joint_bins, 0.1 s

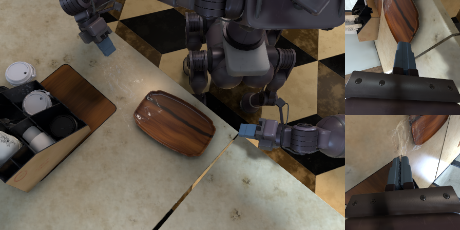R joints -14 36 85 122 -64 98 -148, 317 -569 905, 48 46 -75, 52 53 67, 2. L joints 106 41 -64 108 106 -44 52, 593 -157 860, -34 -82 -46, 16 44 -89, 0. Torso joints 49. Camera 901 -450 1760, -38 8 -92, 6 100 6

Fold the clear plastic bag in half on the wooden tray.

125 139 133 132 132 128 138 0 128 128 128 128 128 128 128 0 128
